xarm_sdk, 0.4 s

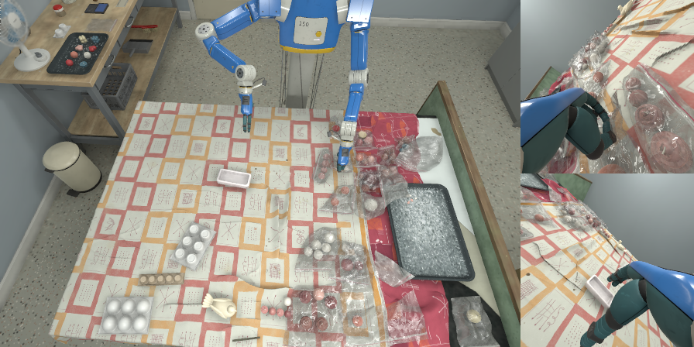R 572 -275 1003, 0 0 -100, 100 0 0, 96, tips 15 -12 123, 21 106 124, 4 106 125. L 663 198 774, 0 0 -100, -100 -2 0, 0, tips 18 -42 104, 20 -55 106, 6 -45 63. Base. Camera 1497 -142 2072, -51 -4 -86, -7 100 -1
right.set_servo_cartesian([571.6, -275.5, 1003.2, -179.9, -0.1, 90.0])
right.set_gripper_position(850)
right.move_thumb(15.0, -12.0, 123.1)
right.move_index(21.2, 105.6, 124.3)
right.move_middle(4.0, 106.3, 125.3)
left.set_servo_cartesian([662.8, 198.0, 773.6, 179.9, 0.1, -89.1])
left.set_gripper_position(0)
left.move_thumb(17.8, -42.1, 104.2)
left.move_index(19.6, -54.9, 106.0)
left.move_middle(6.3, -44.7, 62.7)
base.move(0.0, 0.0, 0.0)

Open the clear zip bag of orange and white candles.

right.set_servo_cartesian([571.7, -275.7, 1002.9, -179.9, -0.1, 90.0])
left.set_servo_cartesian([660.6, 199.5, 796.0, 179.8, 0.2, -89.1])
left.move_thumb(20.8, -58.1, 94.2)
left.move_index(22.6, -39.9, 96.9)
left.move_middle(6.4, -44.5, 63.3)
base.move(0.1, 0.0, 0.0)
